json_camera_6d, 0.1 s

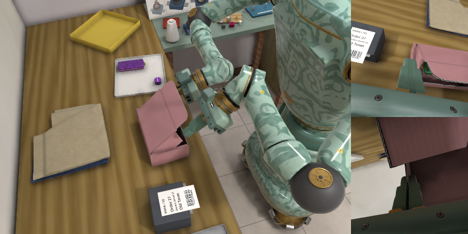R -46 -62 1006, -90 42 9, 26 70 -66, 1. L 35 40 829, -69 59 42, -23 -73 64, 0. Base. Camera 824, -6 -64 -77
{"right": {"position": [-0.046, -0.062, 1.006], "rotation": [0.338, 0.574, 0.746, 0.263, 0.703, -0.660], "gripper": 0.001}, "left": {"position": [0.035, 0.040, 0.829], "rotation": [-0.681, -0.348, -0.644, -0.232, -0.732, 0.641], "gripper": 0.000}, "base": [0.000, 0.000, 0.000]}

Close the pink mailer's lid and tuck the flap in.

{"right": {"position": [-0.046, -0.063, 1.005], "rotation": [0.336, 0.577, 0.744, 0.264, 0.701, -0.663], "gripper": 0.000}, "left": {"position": [0.028, 0.026, 0.813], "rotation": [-0.791, -0.268, -0.549, -0.200, -0.735, 0.647], "gripper": 0.000}, "base": [0.000, 0.000, 0.000]}
